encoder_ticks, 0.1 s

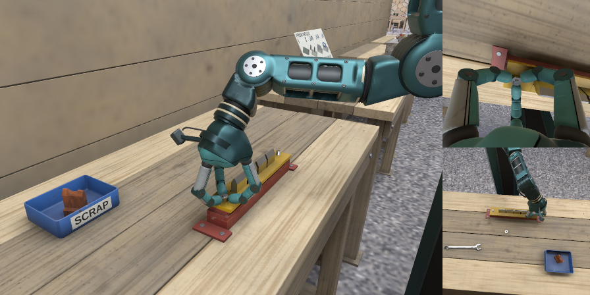R joints 5 -9 100 34 -69 120, 371 31 45, 0 -1 -100, -65 -76 1, 17, tips 0 -17 136, 15 9 136, -14 8 136. Torso joints 815. Base. Camera 301 563 389, 13 -91 -40, -99 -15 1
2104,1951,3182,2430,1265,3410,17,0,-17,136,15,9,136,-14,8,136,815,0,0,2048

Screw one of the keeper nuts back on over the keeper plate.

2133,2009,3124,2496,1060,3139,17,0,-16,136,14,8,136,-13,8,136,815,0,0,2048
